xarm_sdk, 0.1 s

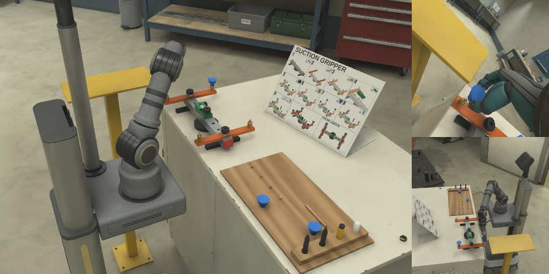R 321 451 1037, 0 0 -100, 6 100 0, 27, tips 13 20 104, 20 59 105, 5 59 105. Base. Camera -215 -1050 1885, 35 74 -57, 90 -43 1
arm.set_servo_cartesian([321.5, 451.0, 1036.9, 179.8, 0.2, 176.8])
arm.set_gripper_position(281)
arm.move_thumb(13.2, 19.7, 104.1)
arm.move_index(19.7, 59.0, 105.0)
arm.move_middle(5.4, 58.9, 104.8)
base.move(0.0, 0.0, 0.0)

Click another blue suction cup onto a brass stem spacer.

arm.set_servo_cartesian([321.9, 450.4, 1034.7, 179.9, -0.4, 176.8])
arm.set_gripper_position(128)
arm.move_thumb(14.0, 31.4, 101.4)
arm.move_index(19.0, 53.4, 103.9)
arm.move_middle(5.3, 52.3, 102.8)
